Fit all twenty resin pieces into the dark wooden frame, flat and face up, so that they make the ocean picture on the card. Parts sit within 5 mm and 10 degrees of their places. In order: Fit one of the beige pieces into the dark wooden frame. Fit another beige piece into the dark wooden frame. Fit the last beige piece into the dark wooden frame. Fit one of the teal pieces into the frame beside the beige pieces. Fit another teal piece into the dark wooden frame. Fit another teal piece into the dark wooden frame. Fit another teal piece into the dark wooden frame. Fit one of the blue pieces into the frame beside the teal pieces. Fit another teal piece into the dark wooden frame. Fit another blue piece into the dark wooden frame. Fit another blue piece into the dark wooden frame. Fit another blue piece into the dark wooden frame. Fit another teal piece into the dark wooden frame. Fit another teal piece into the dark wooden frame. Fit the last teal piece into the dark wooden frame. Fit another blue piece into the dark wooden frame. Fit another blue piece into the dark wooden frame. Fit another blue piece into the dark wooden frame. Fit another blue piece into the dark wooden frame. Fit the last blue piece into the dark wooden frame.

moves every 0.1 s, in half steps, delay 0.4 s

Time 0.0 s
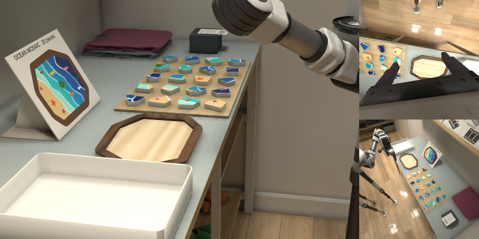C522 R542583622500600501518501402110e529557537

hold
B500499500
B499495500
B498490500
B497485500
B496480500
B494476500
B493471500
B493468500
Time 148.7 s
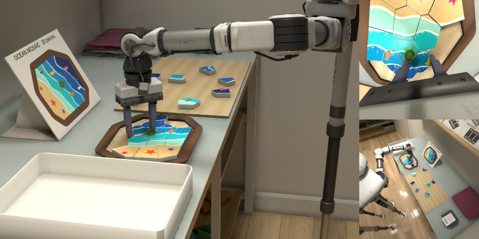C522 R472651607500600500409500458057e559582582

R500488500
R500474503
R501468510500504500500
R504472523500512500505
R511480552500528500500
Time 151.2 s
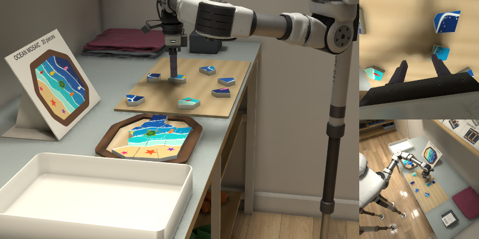C522 R494644713501600500504500600063e521581624

R501510504
R500504500
hold
hold
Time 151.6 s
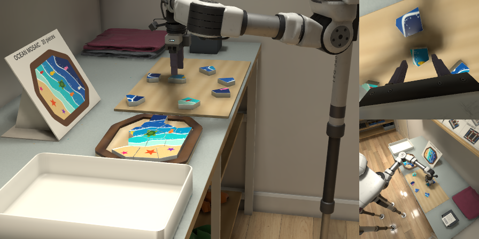C522 R497647725501600499527501596063e516584636

R500500500
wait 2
R500506500
R500512500
R500516500
R500518500501500501500e499516496
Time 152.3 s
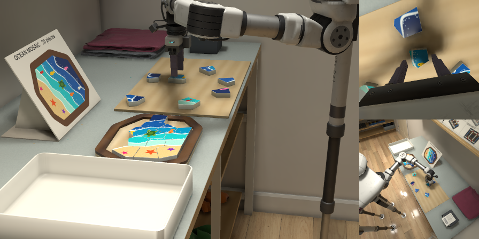C522 R497648726500600500527500596063e516584637

R500516500
R500512500
R500506500
R500504500
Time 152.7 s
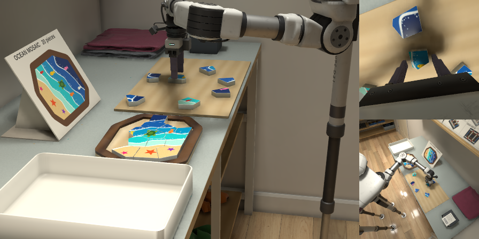C522 R497651726500600500527500596063e516585637

hold
R500502500500500500479
hold
hold
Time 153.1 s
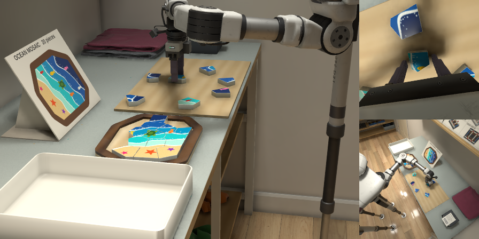C522 R497653726500600500527500596063e515588636

hold
hold
hold
hold
R500500500500500500493
